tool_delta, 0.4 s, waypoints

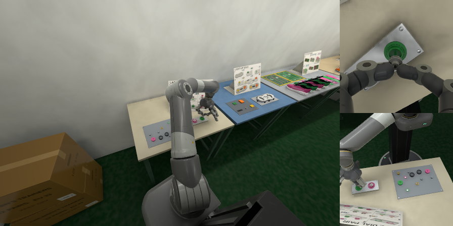R 298 708 710, 0 100 0, 93 0 -35, 3, tips 0 -16 158, 30 115 165, 0 11 160, -30 114 165. Camera 777, 0 70 72, 100 0 0

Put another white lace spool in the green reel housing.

R500499509500500500497t500501499i500500500m500498499r500500500
